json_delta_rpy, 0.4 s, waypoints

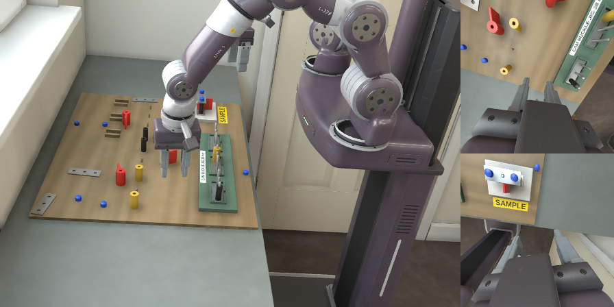R 289 -367 145, 0 1 -100, 34 -94 -1, 68. L 457 197 108, 1 -9 -100, -99 -16 0, 33. Base. Camera 448 1184 759, -9 -85 -52, -99 5 11

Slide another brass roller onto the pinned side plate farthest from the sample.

{"right": {"position": {"x": -0.5, "y": -0.1, "z": 0.1}}, "left": {"position": {"x": 78.7, "y": 12.8, "z": -13.6}, "rotation": {"roll": 4.9, "pitch": 0.4, "yaw": 5.5}}, "base": {"forward": -0.1, "left": -0.1, "turn_left": 0.0}}
